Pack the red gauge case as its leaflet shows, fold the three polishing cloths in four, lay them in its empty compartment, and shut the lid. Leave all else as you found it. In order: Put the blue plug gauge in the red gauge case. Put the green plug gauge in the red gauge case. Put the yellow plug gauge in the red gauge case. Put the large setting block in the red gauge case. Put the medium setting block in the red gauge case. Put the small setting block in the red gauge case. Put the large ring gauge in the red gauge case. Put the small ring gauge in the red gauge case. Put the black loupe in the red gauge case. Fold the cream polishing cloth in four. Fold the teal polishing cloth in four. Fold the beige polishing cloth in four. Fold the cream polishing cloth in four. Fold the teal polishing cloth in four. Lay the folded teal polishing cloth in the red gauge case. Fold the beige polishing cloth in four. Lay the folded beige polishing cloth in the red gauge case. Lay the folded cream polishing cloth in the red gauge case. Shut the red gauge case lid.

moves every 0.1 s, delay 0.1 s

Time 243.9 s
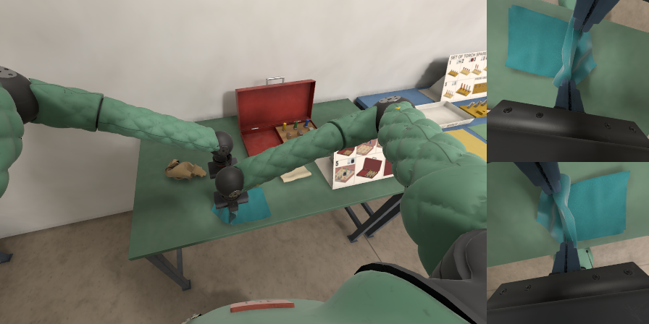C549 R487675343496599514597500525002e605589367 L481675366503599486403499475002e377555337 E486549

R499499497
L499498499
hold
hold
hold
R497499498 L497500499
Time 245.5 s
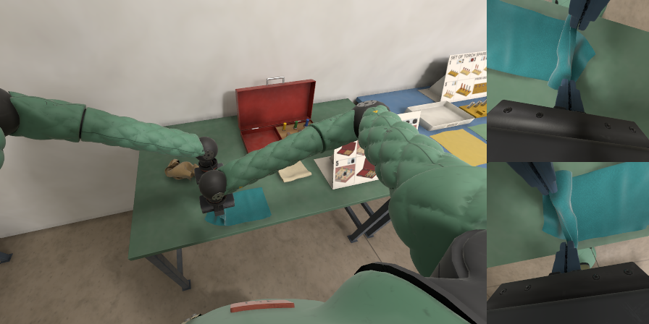C549 R474680339498600508597500525002e591595370 L466682363506598479403500475002e366560331 E486549

R486509494497500499500 L485512495497500500500e495511496
R488510495497500500500 L486513496497500499500e496515496
R488510495497500500500 L486514496497500499500e495516495
R489511496497500499500 L487514496e495515495
R490511496 L489513496498500500500e498514497
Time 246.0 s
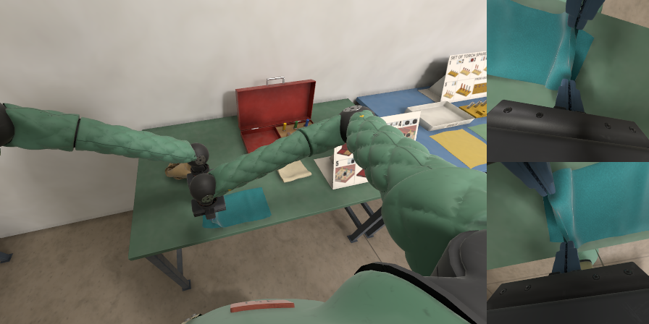C549 R467686338500600502597500525002e584600371 L459690361507596474403500475002e362565328 E486549

R491510496498500500500 L490512496e499512498
R493509496498500500500 L492510497499500500500
R495507497 L494508498
R496505497 L496506498
R497503497 L498503498
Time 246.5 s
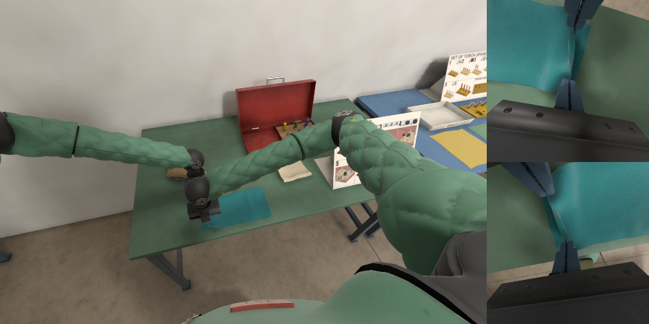C549 R463691337500600500597500525002e579603370 L455696359507596472403500475002e361568326 E486549

R498501498 L499501499
R500500499
hold
hold
L500499499
R500499498
